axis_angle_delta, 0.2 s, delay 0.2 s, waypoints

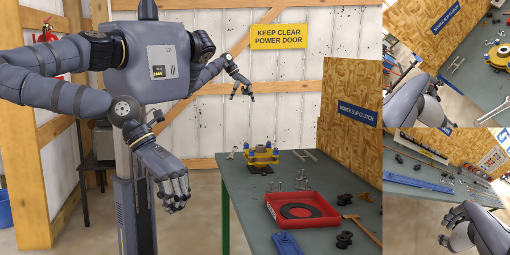R 493 -299 221, -1 0 -100, 96 27 -1, 17, tips 15 31 125, 21 63 126, 4 63 125, -12 63 122, -28 65 110. L -48 653 276, -3 -8 -100, -88 -47 7, 71, tips 15 12 123, 15 -105 124, 6 -43 75, -10 -40 66, -21 -39 60. Base. Camera 1009 -724 553, -70 67 -24, 69 72 -3

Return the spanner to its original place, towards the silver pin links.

right position: 0.0 -0.1 0.0; rotation: 0.55 -0.67 0.50 0.4; gripper: 1.6; thumb: 0.0 0.0 0.0; index: 0.0 0.0 0.0; middle: 0.0 0.0 0.1; ring: 0.0 0.1 0.0
left position: -3.4 -0.3 1.2; rotation: 0.92 -0.35 0.18 2.7; gripper: 7.1; thumb: 0.0 0.0 0.0; index: 0.0 0.0 0.0; middle: 0.0 0.0 0.0; ring: 0.0 0.0 0.0; little: 0.0 0.0 0.1
base: 0.0 0.0 0.0
